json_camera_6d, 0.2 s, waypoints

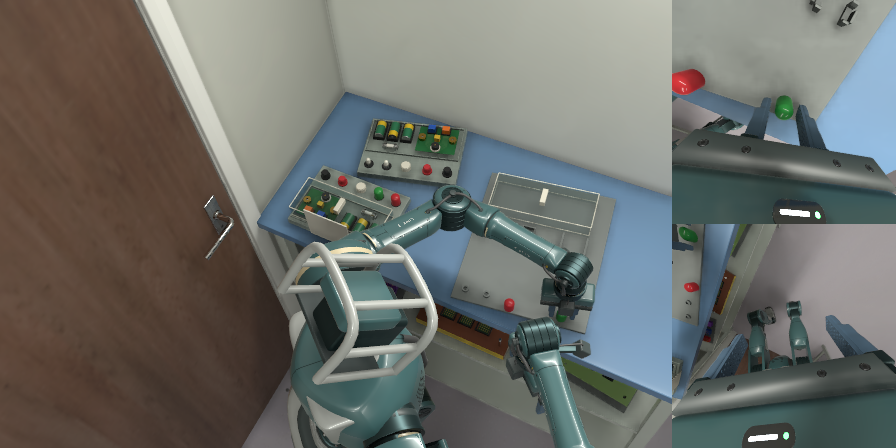R 373 302 1389, 15 53 84, 28 79 -55, 110. L 530 208 1680, 14 53 84, 97 11 -24, 36. Base. Camera 2477, -15 -53 -84
{"right": {"position": [0.373, 0.302, 1.389], "rotation": [0.949, -0.314, 0.031, 0.279, 0.789, -0.547], "gripper": 0.110}, "left": {"position": [0.530, 0.208, 1.680], "rotation": [0.218, -0.842, 0.494, 0.965, 0.111, -0.237], "gripper": 0.036}, "base": [0.000, 0.000, 0.000]}

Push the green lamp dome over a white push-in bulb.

{"right": {"position": [0.372, 0.302, 1.388], "rotation": [0.949, -0.314, 0.031, 0.280, 0.789, -0.547], "gripper": 0.110}, "left": {"position": [0.531, 0.212, 1.685], "rotation": [0.219, -0.841, 0.495, 0.965, 0.111, -0.238], "gripper": 0.036}, "base": [0.000, 0.000, 0.000]}
